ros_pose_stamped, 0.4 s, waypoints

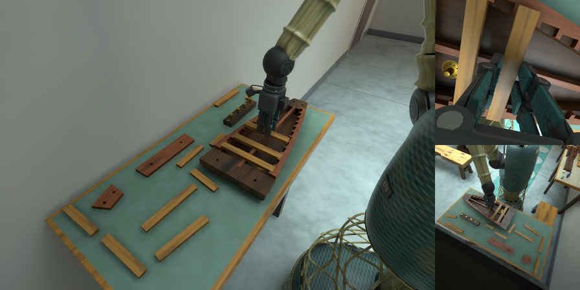R 518 -198 89, 1 -1 -100, -34 -94 0, 23. Base. Camera 492 467 587, 22 -71 -67, -96 -29 0
pose: {position: {x: 0.5177, y: -0.1982, z: 0.0888}, orientation: {x: 0.985, y: -0.172, z: 0.005, w: 0.002}}
gripper: {position: 0.0233}
base: {forward: 0.0000, left: 0.0000, turn_left: 0.000}

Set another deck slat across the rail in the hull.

pose: {position: {x: 0.5152, y: -0.2007, z: 0.0838}, orientation: {x: 0.984, y: -0.178, z: 0.004, w: 0.003}}
gripper: {position: 0.0003}
base: {forward: 0.0001, left: 0.0000, turn_left: 0.000}
